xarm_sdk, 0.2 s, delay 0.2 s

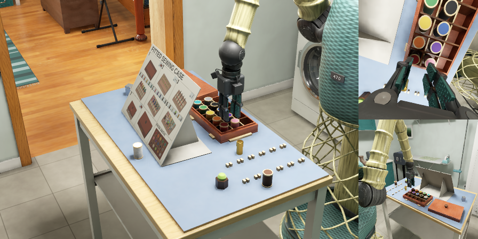R 579 -155 117, 0 -1 -100, -99 14 0, 35. Base. Camera 1631 1028 1032, -49 -70 -51, -81 59 -3
arm.set_servo_cartesian([578.8, -154.6, 117.0, 180.0, -0.6, -98.2])
arm.set_gripper_position(267)
base.move(0.0, 0.0, 0.0)

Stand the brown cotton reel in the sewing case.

arm.set_servo_cartesian([607.8, -63.0, 116.7, 180.3, -0.3, -98.2])
